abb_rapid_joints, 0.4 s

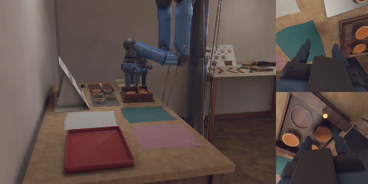R joints -48 -11 111 0 -99 93, 272 -4 77, 1 0 -100, -70 -71 -1, 64. L joints 5 -8 119 0 -112 -28, 376 243 141, 0 0 -100, -38 -92 0, 64. Torso joints 802. Base. Camera 546 1728 460, -14 -96 -24, -99 14 1
T_ROB_R: MoveAbsJ [-47.9,-11.3,110.9,-0.2,-99.2,92.6], vmax, fine, tool0;
T_ROB_R: g_MoveTo 64.3;
T_ROB_L: MoveAbsJ [5.5,-7.5,119.1,0.1,-111.7,-28.0], vmax, fine, tool0;
T_ROB_L: g_MoveTo 64.3;
Set_torso [802.1];
Set_base [0.0,0.0,0.0];

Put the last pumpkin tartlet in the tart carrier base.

T_ROB_R: MoveAbsJ [-38.1,-2.2,104.6,-0.2,-102.0,82.8], vmax, fine, tool0;
T_ROB_L: MoveAbsJ [5.4,-7.6,119.2,0.1,-111.7,-28.0], vmax, fine, tool0;
Set_base [-0.1,0.1,0.0];
